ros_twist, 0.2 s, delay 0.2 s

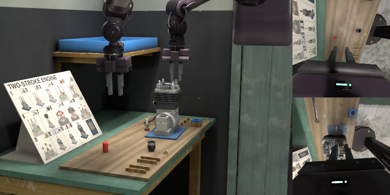R 416 -259 239, 0 0 -100, -99 -12 0, 21. L 521 118 233, 1 -11 -99, -100 -5 0, 26. Base. Camera -92 1473 475, 34 -92 -17, -94 -35 0

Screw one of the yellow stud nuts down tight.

right_twist: {linear: {x: 0.000, y: 0.000, z: 0.000}, angular: {x: 0.00, y: 0.00, z: 0.00}}
right_gripper: {position: 0.021}
left_twist: {linear: {x: 0.000, y: 0.000, z: 0.000}, angular: {x: 0.00, y: 0.00, z: 0.00}}
left_gripper: {position: 0.026}
cmd_vel: {linear: {x: 0.000, y: 0.000}, angular: {z: 0.00}}
